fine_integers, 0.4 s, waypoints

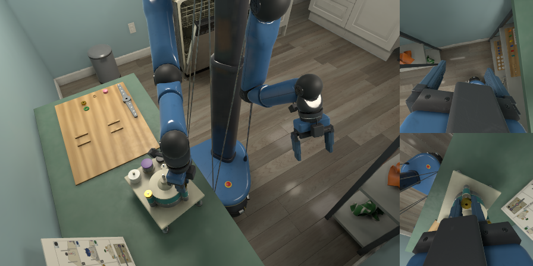R 547 172 183, 0 0 -100, 96 27 0, 25. L 255 497 237, 24 40 -88, 66 -73 -15, 94. Base. Camera 838 447 930, -52 -35 -78, -52 86 -4
54663,17208,18262,-18987,-24985,53,2466,25453,49691,23715,-26195,-9559,-5425,9400,0,0,0

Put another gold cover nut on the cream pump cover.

54682,17230,17733,-18984,-24994,53,1572,25425,49686,23721,-26194,-9559,-5426,9400,-13,-10,4
